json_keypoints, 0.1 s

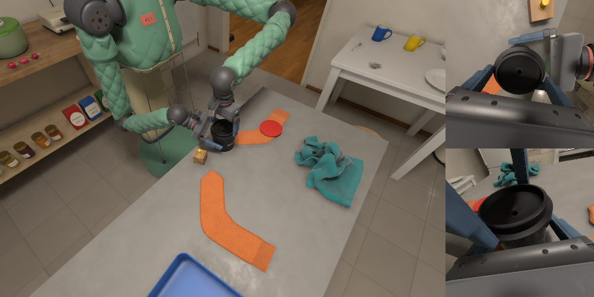R 671 -182 43, 88 33 -34, 36 -93 0, 110. L 671 -181 104, 0 0 -100, -100 5 0, 106. Camera 1041 -668 729, -38 49 -78, 79 61 0
{"right": {"points": [565.3, -221.7, 84.0, 647.6, -121.0, 42.6, 693.8, -242.5, 43.2]}, "left": {"points": [670.8, -181.0, 224.2, 608.0, -177.6, 104.2, 733.8, -184.5, 104.3]}}

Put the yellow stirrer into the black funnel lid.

{"right": {"points": [562.5, -221.7, 85.4, 644.5, -120.7, 44.0, 691.1, -242.1, 44.6]}, "left": {"points": [671.1, -180.8, 227.6, 608.2, -177.3, 107.6, 734.0, -184.5, 107.6]}}
